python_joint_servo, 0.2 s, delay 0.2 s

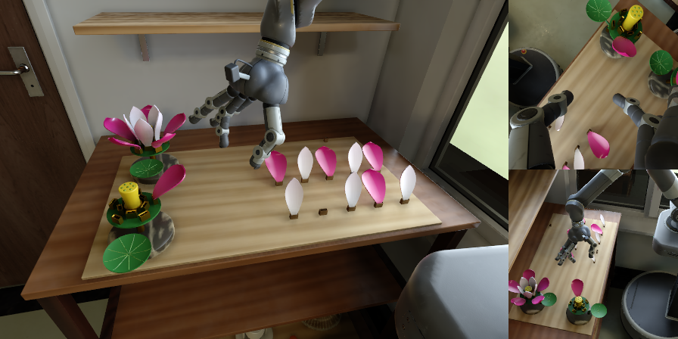R joints -11 30 16 104 3 59 -43, 495 313 194, -20 33 -92, 77 63 6, 71, tips 0 -48 176, 30 125 157, 0 46 178, -30 123 159. Torso joints 765. Camera -1 347 488, 81 -10 -57, -11 -99 2
arm.servo_j([-0.195, 0.526, 0.287, 1.812, 0.051, 1.036, -0.747])
arm.gripper.move(0.071)
arm.move_thumb(0.000, -0.048, 0.176)
arm.move_index(0.030, 0.125, 0.157)
arm.move_middle(0.000, 0.046, 0.178)
arm.move_ring(-0.030, 0.123, 0.159)
torso.move(0.765)

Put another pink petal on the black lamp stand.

arm.servo_j([-0.036, 0.560, 0.289, 1.809, -0.157, 1.157, -1.160])
arm.gripper.move(0.072)
arm.move_thumb(0.000, -0.049, 0.176)
arm.move_index(0.030, 0.124, 0.157)
arm.move_middle(0.000, 0.047, 0.179)
arm.move_ring(-0.030, 0.126, 0.156)
